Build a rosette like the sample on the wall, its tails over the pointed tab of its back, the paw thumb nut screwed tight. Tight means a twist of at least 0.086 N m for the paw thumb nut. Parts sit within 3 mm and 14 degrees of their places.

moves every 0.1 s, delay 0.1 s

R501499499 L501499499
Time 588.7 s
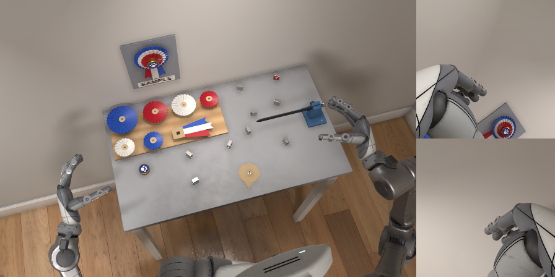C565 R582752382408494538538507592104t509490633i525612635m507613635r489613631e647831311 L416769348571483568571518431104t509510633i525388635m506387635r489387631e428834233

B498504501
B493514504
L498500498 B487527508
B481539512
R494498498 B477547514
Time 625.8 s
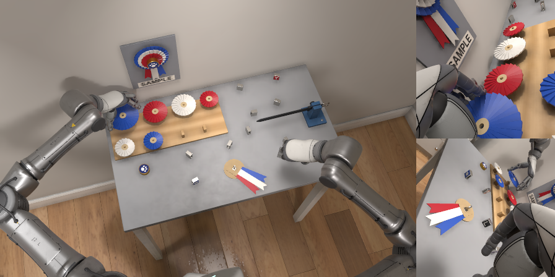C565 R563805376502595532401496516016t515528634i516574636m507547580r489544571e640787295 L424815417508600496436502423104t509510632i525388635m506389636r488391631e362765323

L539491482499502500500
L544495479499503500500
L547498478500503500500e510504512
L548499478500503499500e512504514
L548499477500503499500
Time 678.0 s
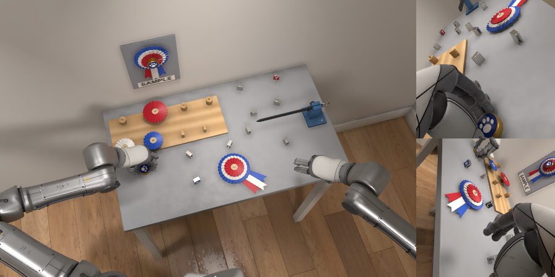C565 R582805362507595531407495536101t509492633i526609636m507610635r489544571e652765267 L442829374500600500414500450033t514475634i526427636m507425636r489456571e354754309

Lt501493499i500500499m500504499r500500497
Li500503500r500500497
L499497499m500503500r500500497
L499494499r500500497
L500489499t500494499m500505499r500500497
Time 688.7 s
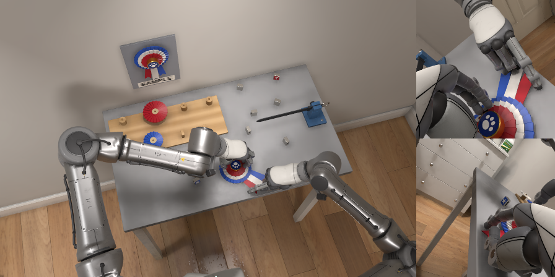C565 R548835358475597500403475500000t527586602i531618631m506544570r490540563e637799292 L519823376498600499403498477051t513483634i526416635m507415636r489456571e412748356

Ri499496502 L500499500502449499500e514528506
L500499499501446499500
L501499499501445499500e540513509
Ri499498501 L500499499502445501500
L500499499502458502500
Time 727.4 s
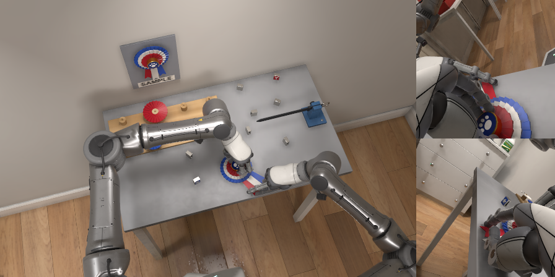C565 R548835358475597500403475499000t527586602i532620630m506544570r490540563e637799292 L520824376500600500428500570030t515472634i526426635m506425635r489453560e425763361

Lt499487496
Ri497494502 Lt499487497
Ri498494502 Lt499490498i499506499m500507498
Lt500496499i500502499m500503499
Lt500500499i500499500m500499500
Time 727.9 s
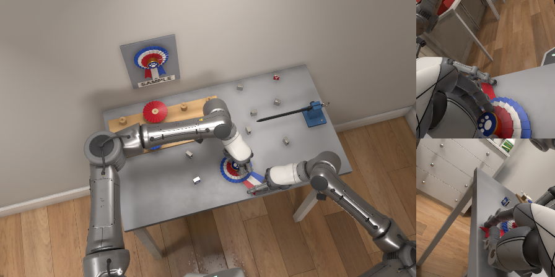C565 R548835358475597500403475499000t527586602i531619631m506544570r490540563e637799292 L520824376500600500429500570030t515472633i526427635m506425635r489453560e426763361

Ri498494502 Lt500501500
L499499499500501500500i500499500m500499500
Ri498494502 Lt500501500i500498500m500499500
Lt500502500i500497500m500497500
Lt499506500i500491500m501493500r500501503
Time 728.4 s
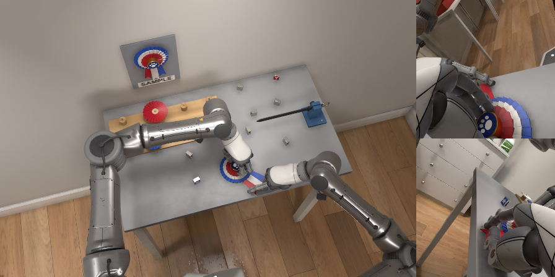C565 R548835358475597500403475499000t527586602i530618631m506544570r490540563e637799292 L520824376500600500429500570035t515474633i526424635m506423635r489453560e426763361

Lt498510501i500489500m501489500r500502506
Ri499496502 Lt498512501i500488500m501489500r500503507
Lt498512500i500489500m500489500r500502507
Lt498512500i500489500m500487500r500501505
Ri499497501 Lt498510500i500491500
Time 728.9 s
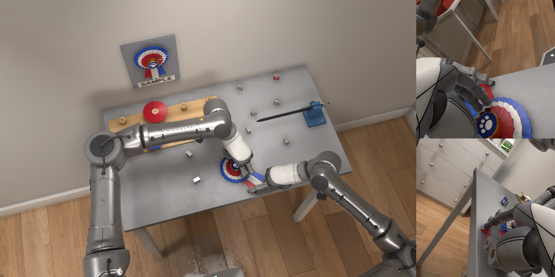C565 R548835358475597500403475500000t527586602i530617632m506544570r490540563e637799292 L520824376500600500429500571064t512489634i526408635m507408635r489457569e426763361

Ri500497501 Lt499506500m500495500
Lr500500501
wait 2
Ri500498501
R499500499
R499494499 L499493499
R499486499i500498500 L498485499e502489501
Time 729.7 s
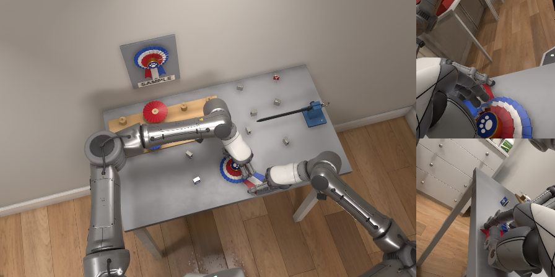C565 R549834358475597500403475500000t527586602i531618632m506544570r490540563e637799292 L520824376500600500429500571079t511496634i526401635m507401635r489457571e426763361

R499477498500502498500i500500499 L498476498502499499500
R499469497500503496500i500502499 L497468498504497498500
R502461495501506494500i500503499 L492462497507493496500
R507458491502509491500 L485460496510491494500
R517465484502511490500 L474466495511490492500e453479485
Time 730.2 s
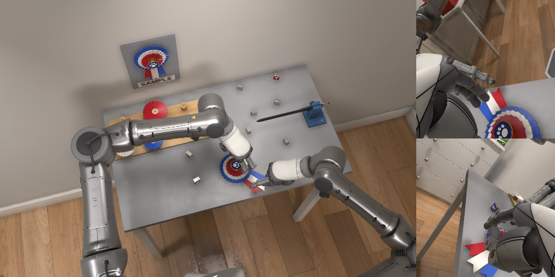C565 R550819357482598503402482507000t527586602i531618631m506544570r490540563e640791294 L518808376504600509424497565079t511496634i526401635m507401635r489457571e420754359

R525476478502511491500 L464476495510490491500e446484480
R527489477502510492500 L462489495509491492500e449492478
R525498480503508493500 L465499495508493493500
R520504485502505495500 L473505497505495495500
R513506490500502497500 L482506498502497498500
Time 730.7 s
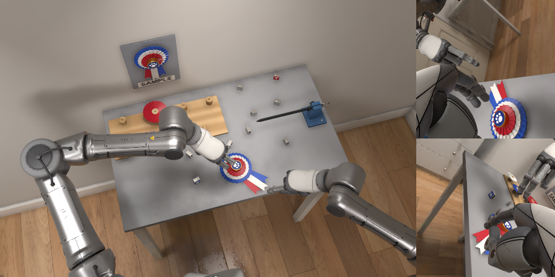C565 R564811347499600510403497524000t527586602i531619631m506544570r490540563e649773278 L500800374514595528414498551079t511496634i526401635m507401635r489457571e393746348

R506504495 L490505499
L497502500500500500500
R500499499500500500500
L499499499
hold
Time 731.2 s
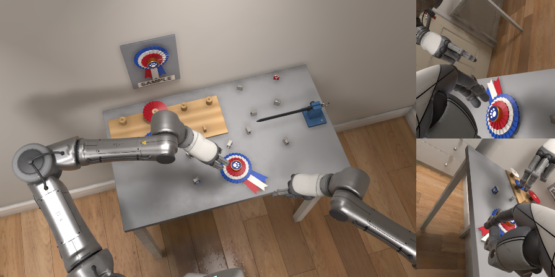C565 R567812346500600510403498525000t527586602i531619631m506544570r490540563e650770273 L497801374515594529413498550079t511496634i526401635m507401635r489457571e387747345

hold
hold
hold
hold
hold
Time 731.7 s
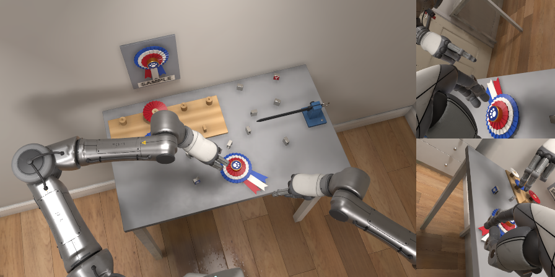C565 R567812345501600509403498525000t527586602i531619631m506544570r490540563e650770273 L497801374515595529413498550079t511496634i526401635m507401635r489457571e387747345

hold
hold
hold
hold
hold
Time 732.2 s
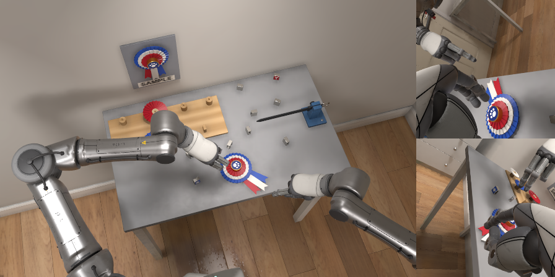C565 R567812345501600509403498525000t527586602i531619631m506544570r490540563e650770273 L497801374515595529413498550079t511496634i526401635m507401635r489457571e387747345

done
